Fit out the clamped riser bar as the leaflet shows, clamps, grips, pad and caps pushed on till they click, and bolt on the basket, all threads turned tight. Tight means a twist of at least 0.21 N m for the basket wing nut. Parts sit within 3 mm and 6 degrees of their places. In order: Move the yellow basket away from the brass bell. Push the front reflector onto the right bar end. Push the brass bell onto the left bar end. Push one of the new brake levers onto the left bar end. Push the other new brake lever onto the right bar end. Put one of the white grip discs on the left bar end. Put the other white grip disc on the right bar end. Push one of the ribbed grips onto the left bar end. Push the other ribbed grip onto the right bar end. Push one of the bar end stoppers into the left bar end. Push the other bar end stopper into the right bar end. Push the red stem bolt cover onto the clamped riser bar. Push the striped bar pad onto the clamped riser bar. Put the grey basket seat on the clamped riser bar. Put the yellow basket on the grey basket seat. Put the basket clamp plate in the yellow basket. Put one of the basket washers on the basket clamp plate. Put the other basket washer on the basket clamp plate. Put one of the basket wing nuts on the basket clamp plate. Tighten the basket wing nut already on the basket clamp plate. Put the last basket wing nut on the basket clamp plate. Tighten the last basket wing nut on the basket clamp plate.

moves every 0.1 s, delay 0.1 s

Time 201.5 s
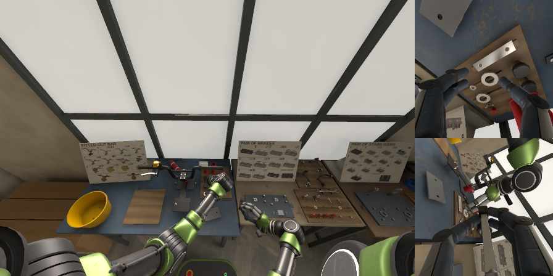C544 R548696320422500563519405523010t500486644i512514646m488513646e541658225 L513714355510599511424501565053t500536645i512466647m488465647e467654270

L502511517
L503517523
L502521523
L502521517
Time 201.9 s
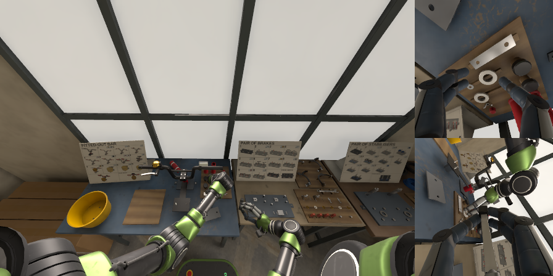C544 R548696320422500563519405523010t500486644i512514646m488513646e541658225 L514717359510599512424500565053t500536645i512466647m488465647e468653273

L502520510
Rt500520491i500480490m500478489 L501514504
hold
L499503499501500500500
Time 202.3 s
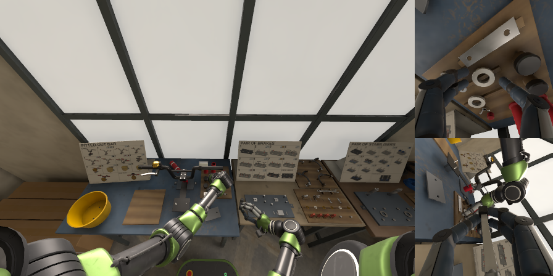C544 R548696320422500563519405523010t500486644i512513646m488513646e541658224 L515723363510599512424500565053t500536645i512466647m488465647e471650278

hold
hold
L499501499
hold
L499502499
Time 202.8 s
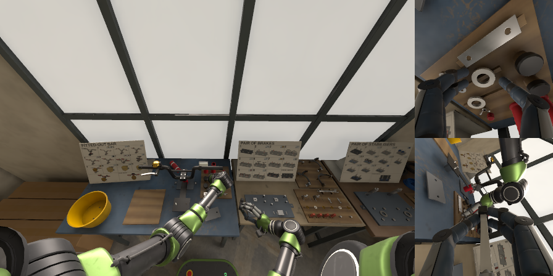C544 R548696320422500563519405523010t500486645i512513646m488512646e541658225 L515724364511599512424500565053t500536645i512466646m488465647e471650278

L498503498i500499501
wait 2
Lt500496500i500504501m500504500
Lt500495500m500505500
Lt500495500i500505500m500505500
Lt500495500i500505500m500505500
L498504499t500495500m500505500
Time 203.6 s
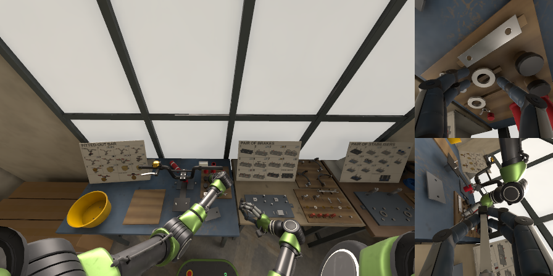C544 R548696320422500563519405523010t500486645i512513646m488512646e541658225 L515724364511599512424500565047t500532645i512466646m488469647e471650278

Lt500495500m500505500
Lt500495500i500500501m500505500
Lt500495500m500501499
Lt500495500
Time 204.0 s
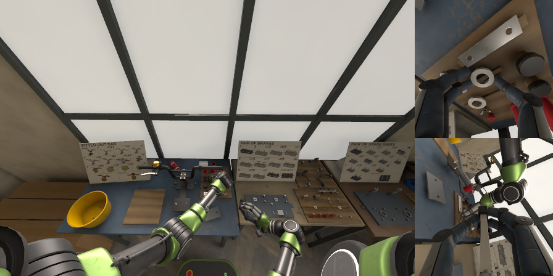C544 R548696320422500563519405523010t500486645i512513646m488512646e541658225 L515724364511599512424501565039t500526645i512467646m488472647e471650279

Lt500498499i500502500m500504499
Lt500494498i500507500m500509499
Lt500490496i500511498m500513497
Li500512499m500513497
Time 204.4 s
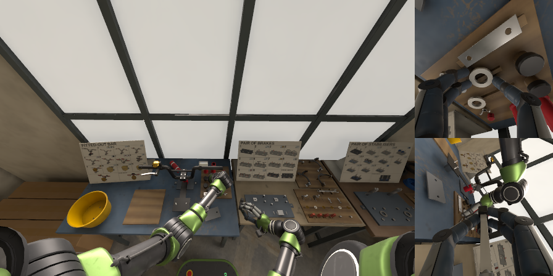C544 R548696320422500563519405523010t500486645i512513646m488512646e541658225 L515724364511599512424501565037t500523645i512466646m488472647e471650279

Lt500490497m500514497
Li500509499
hold
Lm500514496
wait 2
R495492511503495499500 L497491498501499500500
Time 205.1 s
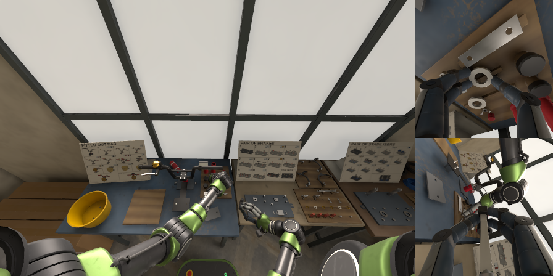C544 R548696320422500563519405523010t500486645i512513646m488512646e541658225 L515724364511599512424501565033t500521644i512469646m488473647e471650279

R490484524506490498500 L497480498501496497500
R484475539509485497500 L497476496501486490500
R480469548511482496500 L498477493501476482500
R477465553512481495500 L497483490499468477500
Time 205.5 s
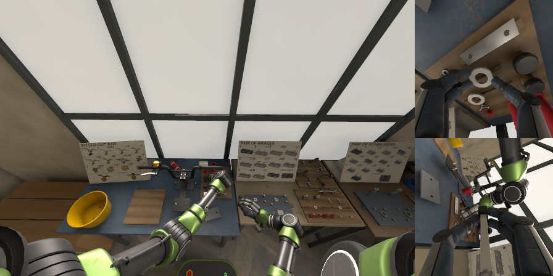C544 R546693325418498557516403520010t500486645i512513646m488512646e545659228 L515720363513598513422502562033t500522645i512470646m488473647e470651276

R475463556512482494500t500525487i500478489m500477488 L495487489498464474500
R474462557512484494500t500528485i500476488m500474487 L493488489496462473500
R473463556512485494500t500531482i500473486m500472485 L491489490494461472500
R475465552510488494500 L490490489491461472500
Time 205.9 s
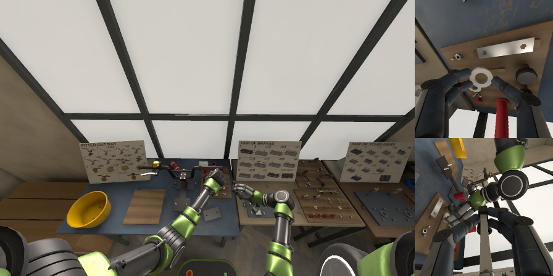C544 R538682341408497539507401510010t500486644i512513646m488512646e556661243 L514715361532593520408524532033t500522645i512470646m488473646e464654272

R477469544509490494500 L489490490489462473500
R484478530 L487490490487462473500
Rt500528484i500475487m500474486 L486490490485463474500
Rt500523489i500479490m500478490 L485489490484463474500
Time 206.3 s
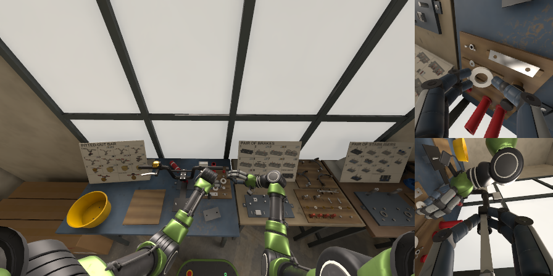C544 R532673355404500528501400501009t500486644i512513646m488512646e560659257 L512712358547583528415552491033t500522645i512470646m488473646e459657267

Rt500521490i500481491m500479491 L485490489482463475500
L484489489481463476500
Rm500479490 L484489489479463476500
L483489490478464477500
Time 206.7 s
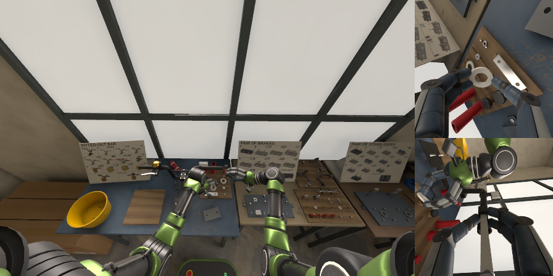C544 R531672357404500527500400500010t500486644i512513646m488512646e561659259 L508709355556575535443566451033t500522645i512470646m488473646e454658264

L482489489477464477500
L482488489476465478500
L481487488475465478500
L481487488473466479500
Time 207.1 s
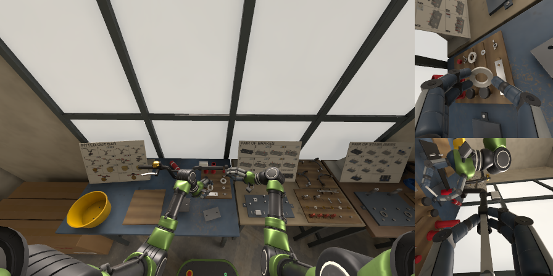C544 R531672357404500527500400500010t500486644i512513646m488512646e561659259 L503706352559570540483560421033t500522645i512470646m488473646e450659260

L480486488472467479500
L480486488471468479500
L479485488470470479500
L479485487468471479500
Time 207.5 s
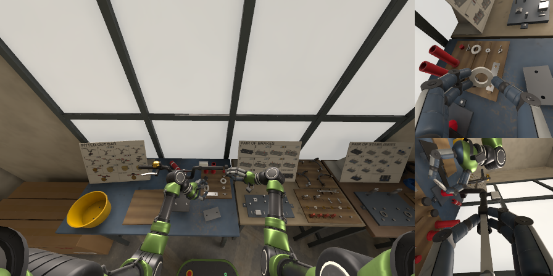C544 R531672357404500527500400500010t500486644i512513646m488512646e561659259 L497702349559569542525534409033t500522645i512470646m488473646e447660256

L478484487467472479500
L478484487465473479500
L477483486465474480500
L477483486463476480500
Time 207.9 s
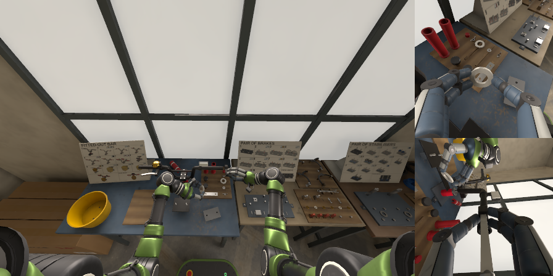C544 R531672357404500527500400500010t500486644i512513646m488512646e561659259 L490697345562569537555494417033t500522645i512470646m488473646e445660253

L476483486463478479500
L476483486462480479500
L475483486461481478500
L475482486461483478500
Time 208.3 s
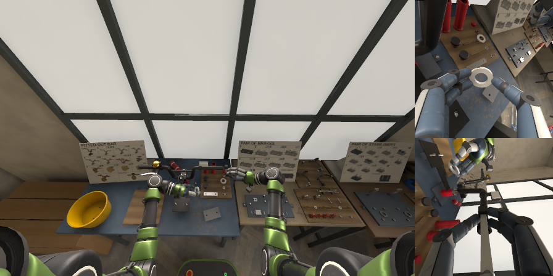C544 R531672357404500527500400500010t500486644i512513646m488512646e561659259 L483692341569567526567453443033t500522645i512470646m488473646e444661251

L474482486460484478500
L474482485460487477500
L473482486459489477500
L473482486459491476500
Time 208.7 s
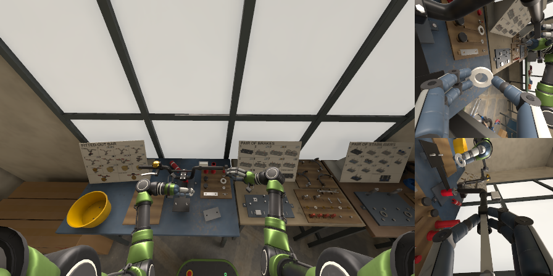C544 R531672357404500527500400500010t500486644i512513646m488512646e561659259 L476687337580558513560422481033t500522645i512470646m488473646e443661250

L472482487459492476500
L472482487459494475500
L471482488459496474500
L471483489460498473500
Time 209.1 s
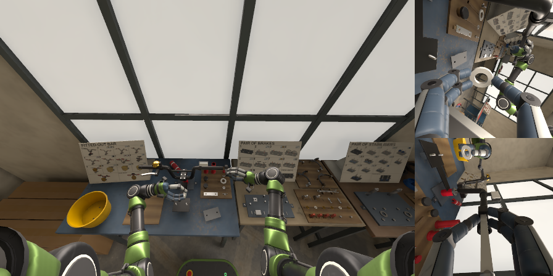C544 R531672357404500527500400500010t500486644i512513646m488512646e561659259 L468681333592539499538410523033t500522645i512470646m488473646e442661250

L470483489461500472500
L471484490462501472500
L472485490464502473500
L480488492474502480500
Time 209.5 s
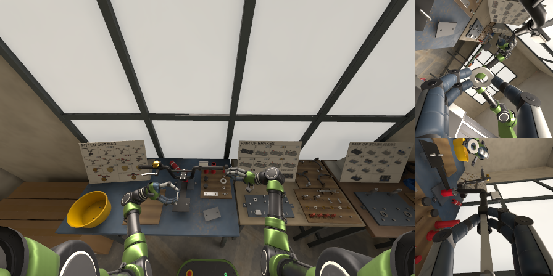C544 R531672357404500527500400500010t500486644i512513646m488512646e561659259 L459675329599508490513421560033t500522645i512470646m488473646e441660251

L488493495485502488500
hold
hold
hold
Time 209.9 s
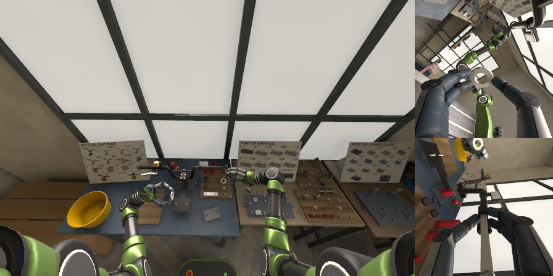C544 R531672357404500527500400500010t500486644i512513646m488512646e561659259 L454672328599489489501435576033t500522645i512470646m488473646e441660251

hold
R498500497502501501500
R495500495504502503500
R493500495
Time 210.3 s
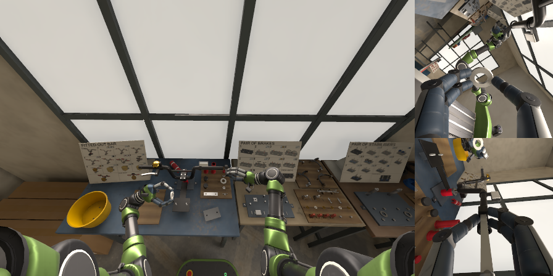C544 R531672357404499528500400499010t500486644i512513646m488512646e561659259 L454672328599488489501436576033t500522645i512470646m488473646e441660251

R492500496503501502500
R492499498
R492500499
R491499499
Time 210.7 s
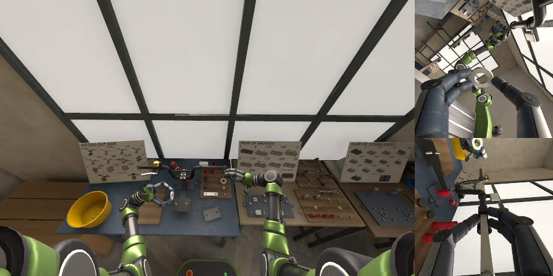C544 R528672356404497529502400496010t500486644i512513646m488512646e560660257 L454672328599489488501435576033t500522645i512470646m488473646e441660251

R490499499 L500499499
R492499499
R495499499
hold
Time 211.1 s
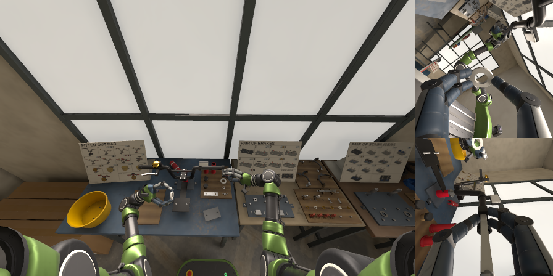C544 R526672356404497529503400496010t500486644i512513646m488512646e559660256 L454672328599489488501435576033t500522645i512470646m488473646e441660251

hold
hold
R496499499
R491499499500499500500
R488499499
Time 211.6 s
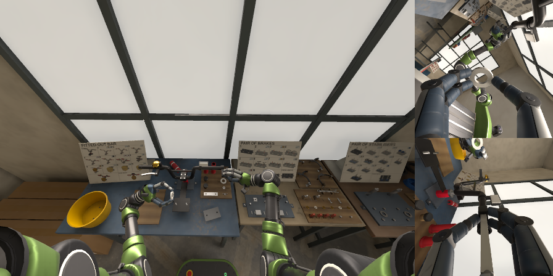C544 R525672356404497529503400496010t500486644i512513646m488512646e559660256 L454672328599489489501435576033t500522645i512470646m488473646e441660251

R488499499
hold
Rt500523489i500480490m500478489
Rt500526486i500477488m500476487
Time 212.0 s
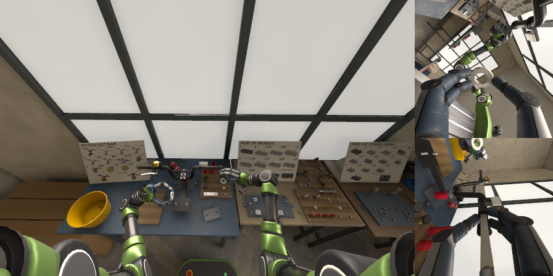C544 R522672356404497528503400496010t500486644i512513646m488512646e558660256 L454672328599489488501435576033t500522645i512470646m488473646e440660251

Rt500529484i500475487m500473486
Rt500531482i500474486m500472485
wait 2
R501499500
R505499500
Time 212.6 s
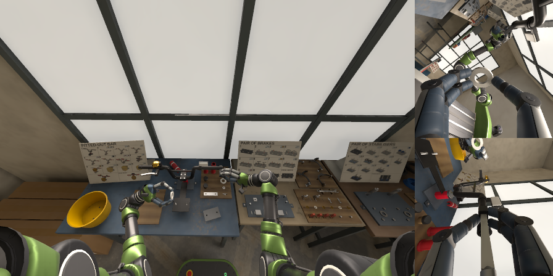C544 R522672356404497528503400496009t500486644i512513646m488512646e558660256 L454672328599489488501435576033t500522645i512470646m488473646e440660251

R506499500
hold
Rt500526487i500477489m500476488
Rt500521490i500481491m500479490
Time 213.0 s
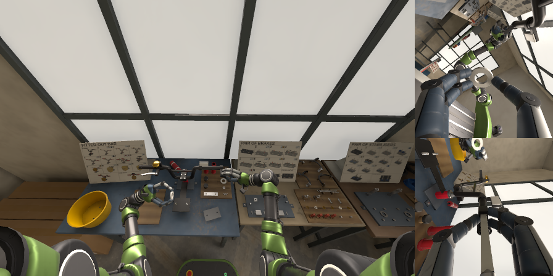C544 R524672356404497528502400497009t500486644i512513646m488512646e559660256 L454672328599489489501435576033t500522645i512470646m488473646e441660251

hold
hold
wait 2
R501500499501498500500
R501500500502497499500
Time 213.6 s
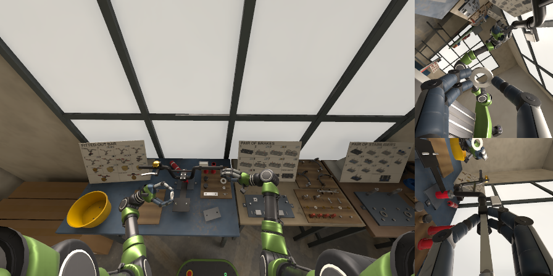C544 R524672356404497528503400496010t500486644i512513646m488512646e559660256 L454672328599489489501435576033t500522645i512470646m488473646e441660251

hold
R501499499502498500500
R499499499501499500500t500523488i500480490
R497499499t500523489
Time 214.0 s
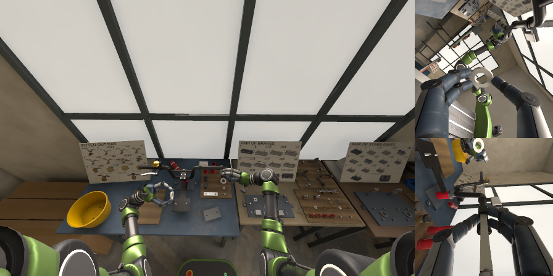C544 R524672357403497525502400495010t500486644i512513646m488512646e559660257 L454672328599489489501435576033t500522645i512470646m488473646e441660251

R494499499t500522490i500481491
R492499499
R493499499t500523488i500480490
hold
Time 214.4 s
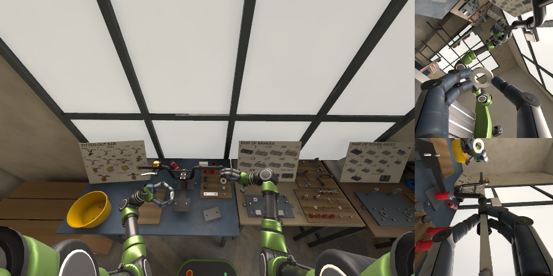C544 R523672356403497525502400495010t500486645i512513646m488512646e559660257 L454672328599489488501435576033t500522645i512470646m488473646e441660251

Rt500527486i500477488m500476488
Rt500529484i500475487m500474487
Rt500531483i500473486m500473486
hold
hold
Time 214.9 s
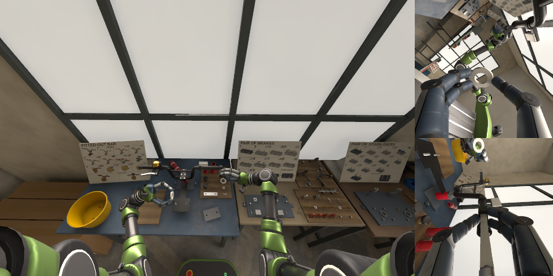C544 R522672357403497525502400495009t500486644i512513646m488512646e559660257 L454672328599489488501435576033t500522645i512470646m488473646e440660251

R501499500
R505499500
R506499500
hold
hold
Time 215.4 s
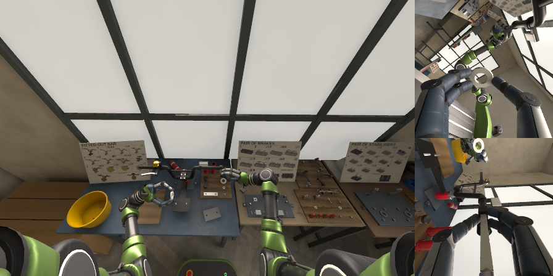C544 R523672357403497525502400495009t500486644i512513646m488512646e559660257 L454672328599489489501435576033t500522645i512470646m488473646e441660251

hold
hold
hold
R501499499501498500500
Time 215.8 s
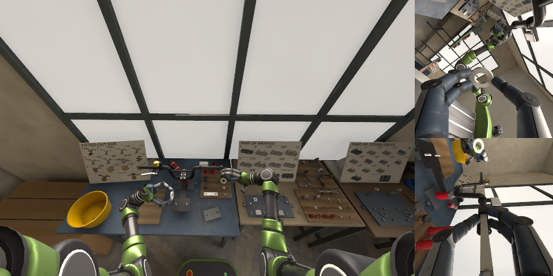C544 R524672357403497525502400495009t500486644i512513646m488512646e559660258 L454672328599489489501435576033t500522645i512470646m488473646e441660251

R501499499501497500500
hold
hold
R499499499
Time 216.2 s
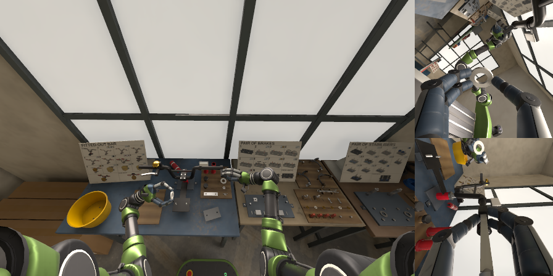C544 R524672357403496523502400494009t500486644i512513646m488512646e560659259 L454672328599489489501435576033t500522645i512470646m488473646e441660251

R497499499
R494499499
R492499499
R493499499
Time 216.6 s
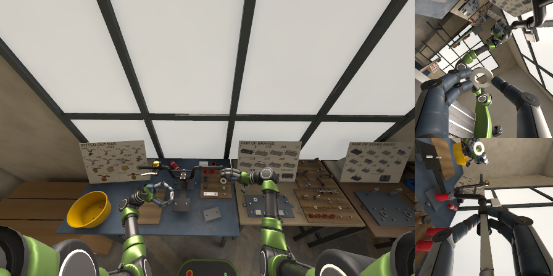C544 R523672357403496522502400494009t500486644i512513646m488512646e560659259 L454672328599489488501435576033t500522645i512470646m488473646e441660251

hold
hold
hold
hold
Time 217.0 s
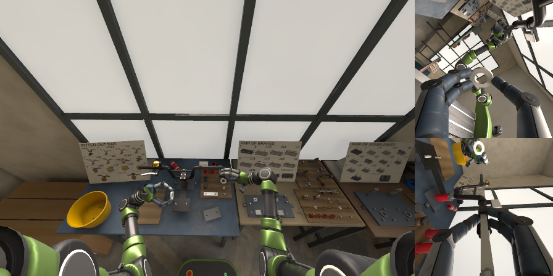C544 R522672356403497522502400494009t500486644i512513646m488512646e559659259 L454672328599489489501435576033t500522645i512470646m488473646e441660251

R490499499
R480499499500500501500
R467499500
R459499500
R454499500
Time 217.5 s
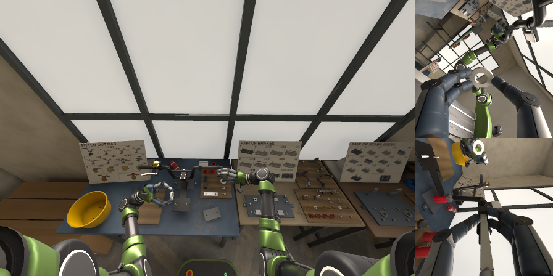C544 R517672357403496522503400494009t500486644i512513646m488512646e558660258 L454672328599489488501435576033t500522645i512470646m488473646e441660251

R453499499
R458499499
R465499499
R477499499
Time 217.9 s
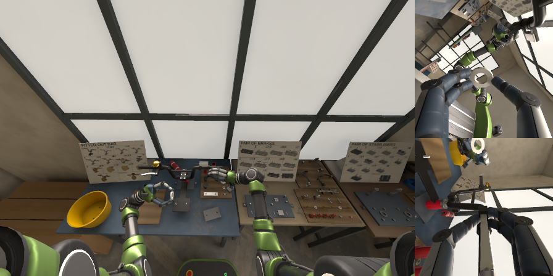C544 R504672357403496522503400495009t500486644i512513646m488512646e556660257 L454672328599489488501435576033t500522645i512470646m488473646e441660251

hold
hold
hold
hold
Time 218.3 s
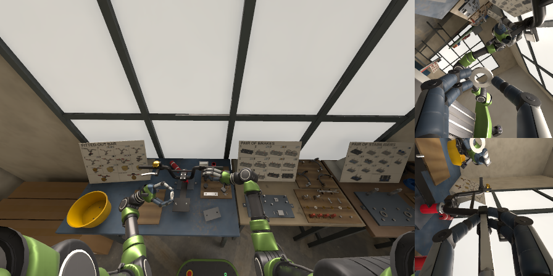C544 R498672357403496522503400494009t500486644i512513646m488512646e556660257 L454672328599489488501435576033t500522645i512470646m488473646e441660251

R498499499499501499500t500529484i500475486m500475487
R495499499498502499500t500523489i500479490m500479491 Lt500491498i500508498m500513497
R493498499498503499500t500518492i500483492m500484493
R491499498497503499500t500512496i500488495m500488496
R489499499497502498500t500506499i500493497m500493498
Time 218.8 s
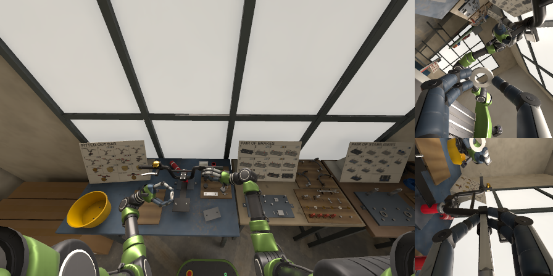C544 R497672357403497524502400496010t500486644i512513646m488512646e555660257 L454672328599489488501435576033t500523645i512471645m488474646e441660251

R488499499497502498500t500505499i500495498m500495498
R489499499t500505499i500496498m500495499
Rt500504499i500497499m500496499
Ri500498500m500497499
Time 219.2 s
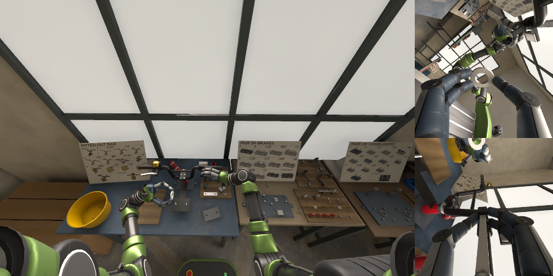C544 R495672357404499527500400499012t500484645i512513645m488513646e554660256 L454672328599489489502435576033t500523645i512471645m488475646e440660251

Rt500503499i500499500m500497499
Ri500499500
Ri500499500 Lt500489496m500511497
R497499499t500506498i500497499m500495499
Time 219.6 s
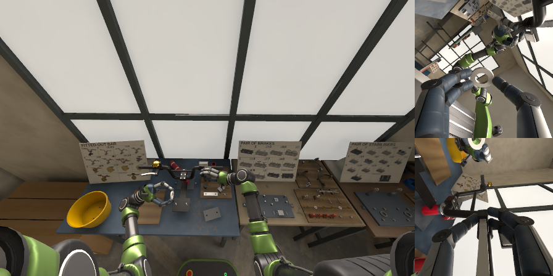C544 R494672357404500527500400499013t500484645i512514646m488513646e555660256 L454672328599489488501435576033t500523645i512471645m488475646e440660251

R495499500501499499500t500517493i500489496m500487495
R492499502t500528485i500479491m500478490
R487499503502499499500t500533480i500475488m500472486
R484499504i500475487
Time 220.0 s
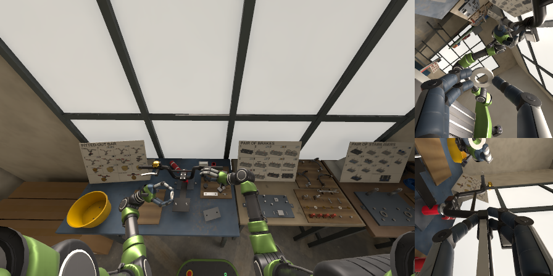C544 R494672357404500527499400499010t500486645i512513645m488512646e554660256 L454672328599489488501435576033t500523645i512471645m488474646e440660251

R484499504
hold
R492499502i500475488
R499499500
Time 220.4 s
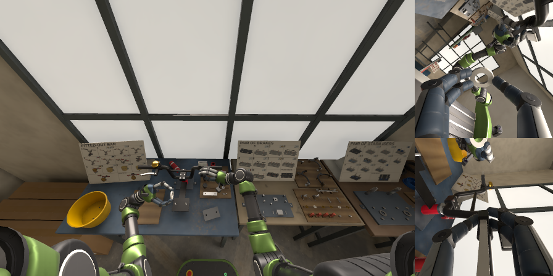C544 R492672358404500527499400498009t500486644i512513645m488512646e553660257 L453672328599489488502435576033t500523645i512471645m488474646e439660252

R502499499
R504499499
R504499499500499500500
hold
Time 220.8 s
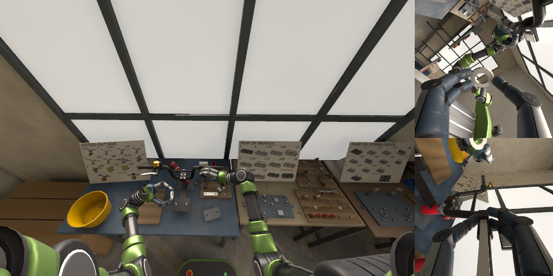C544 R494672357404500526499400498009t500486644i512513645m488512646e555660256 L454672328599489489501436576033t500523645i512471645m488474646e440660252

hold
Rt500530482i500476488m500474487
hold
Rt500532480i500475487m500473486
Rt500525486i500481491m500479490
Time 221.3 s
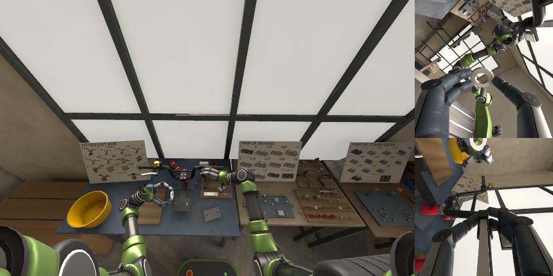C544 R495672357403500525499400498009t500486644i512513646m488512646e555660256 L454672328599488489501435576033t500523645i512471645m488474646e441660251

Rt500509497i500493498m500492498
Rt500499500i500501500m500501500
Rt500498500i500502500m500502500
Rt500497499i500503499m500503499
Rt500497500i500504500m500504500
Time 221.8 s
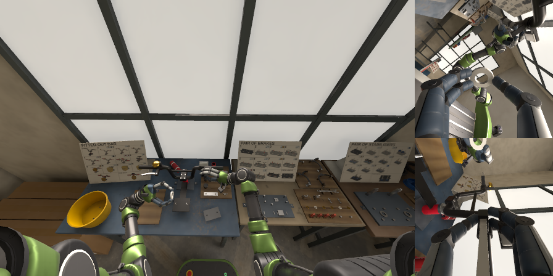C544 R495672357403500526499400498015t500483645i512515646m488515646e555660256 L454672328599489489501435576033t500523645i512471645m488474646e441660251

Rt500493500i500507500m500508500
Ri500506501
Rt500496501
hold
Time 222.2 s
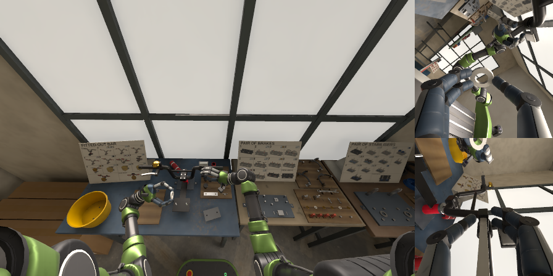C544 R495672357403500526499400498027t500477645i512521646m488521646e555660256 L454672328599489488501435576033t500523645i512471645m488474646e441660251

Ri500501500
Ri500501500
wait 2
R507499488t500491500i500509500m500509500 L494488499505498502500
R514499476499501500500t500488500i500512500m500512500 L487476499509496505500
R526500464492506502500 L480464499514494508500
